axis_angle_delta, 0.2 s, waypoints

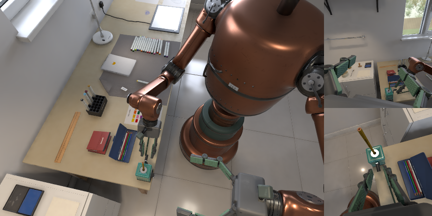R 614 26 130, 33 33 -89, 71 -70 0, 36. L 615 254 515, 64 -75 -18, -76 -57 -32, 138. Camera 708 289 1027, -28 -42 -87, -83 55 0

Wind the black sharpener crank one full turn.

right position: 0.5 0.5 -1.3; rotation: -0.63 0.74 0.24 0.7
left position: 0.0 0.0 0.0; rotation: -0.07 -0.42 -0.90 0.1
